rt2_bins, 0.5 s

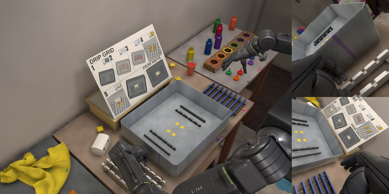R 433 -329 240, 0 0 -100, 86 51 0, 81, tips 13 -10 103, 18 89 104, 3 90 105, -11 90 102, -24 88 86. L 478 246 36, 0 -1 -100, -4 100 -1, 14, tips 12 -26 104, 20 -52 105, 5 -53 105, -8 -34 56, -18 -33 51. Base. Camera 14 691 1060, 50 -51 -70, -71 -70 0

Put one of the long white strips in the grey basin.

0 128 128 128 128 128 128 0 128 128 128 128 128 128 128 128 128 128 128 128 128 128 128 128 128 123 128 128 128 227 128 125 128 128 131 128 128 131 128 128 128 128 128 128 128 128 128 128
